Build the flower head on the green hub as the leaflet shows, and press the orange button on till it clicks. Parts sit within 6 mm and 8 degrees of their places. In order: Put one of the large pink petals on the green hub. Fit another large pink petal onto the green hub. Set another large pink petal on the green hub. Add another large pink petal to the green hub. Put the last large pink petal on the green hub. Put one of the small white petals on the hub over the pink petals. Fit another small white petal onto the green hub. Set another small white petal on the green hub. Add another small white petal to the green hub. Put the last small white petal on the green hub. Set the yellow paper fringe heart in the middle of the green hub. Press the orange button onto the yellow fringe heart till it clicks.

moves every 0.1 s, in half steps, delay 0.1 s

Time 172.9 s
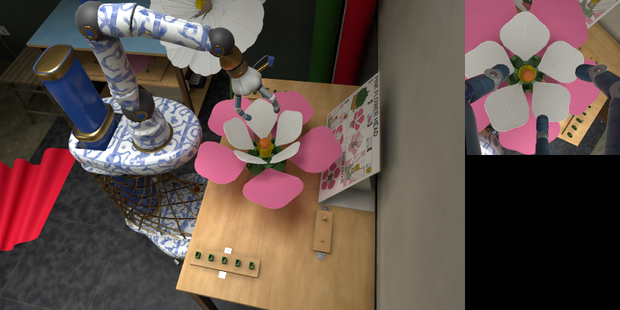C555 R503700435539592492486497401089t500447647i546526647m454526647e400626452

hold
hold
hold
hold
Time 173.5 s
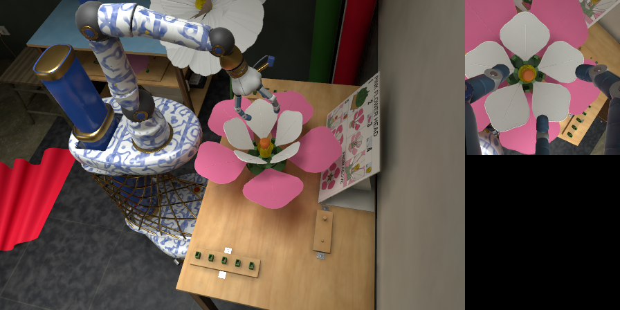C555 R503700435539592492486497401089t500447647i546526647m454526647e401626452

done
